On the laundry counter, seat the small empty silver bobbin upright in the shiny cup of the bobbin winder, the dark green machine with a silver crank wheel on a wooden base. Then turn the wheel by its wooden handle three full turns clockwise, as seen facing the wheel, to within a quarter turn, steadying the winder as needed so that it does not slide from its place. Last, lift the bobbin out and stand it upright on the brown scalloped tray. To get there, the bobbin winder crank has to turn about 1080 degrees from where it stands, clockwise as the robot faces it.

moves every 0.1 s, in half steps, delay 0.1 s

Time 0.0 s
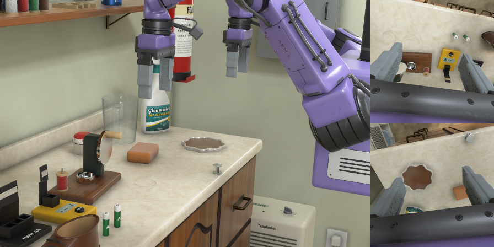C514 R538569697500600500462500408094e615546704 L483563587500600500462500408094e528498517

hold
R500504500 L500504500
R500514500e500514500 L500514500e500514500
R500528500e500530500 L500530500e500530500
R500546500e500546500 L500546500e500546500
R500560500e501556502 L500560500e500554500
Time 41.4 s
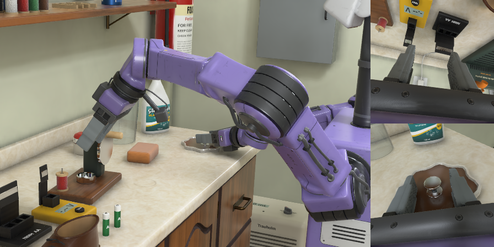C514 R517626731430524568570500572055e637593703 L451584556446583514474500403055e532542482

R536432465
R542426459
R540432460
R530450469
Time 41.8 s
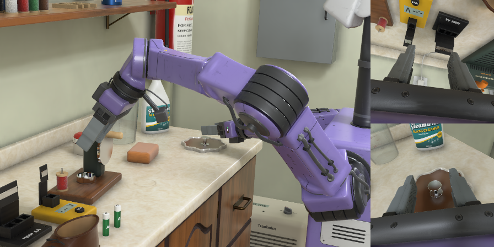C514 R523616725430524568570500572055e645602699 L451583556446583514474500403055e532542482

R517472483
hold
hold
hold
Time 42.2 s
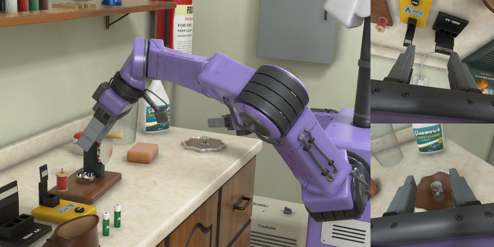C514 R526611722430524567570500572055e647604698 L451584556446583514474500403055e532542482

hold
hold
hold
hold
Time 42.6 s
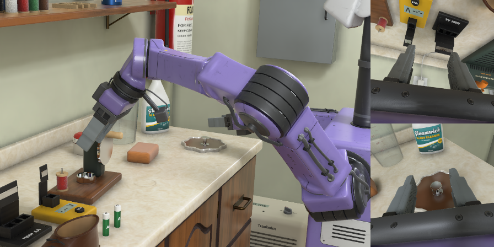C514 R526611722430524568570500572055e647604698 L451583556446583514474500403055e532542482

hold
hold
hold
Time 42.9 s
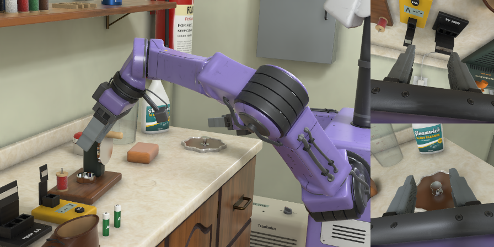C514 R526611722430524568570500572055e647604698 L451583556446583514474500403055e532542482

hold
hold
hold
hold
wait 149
done
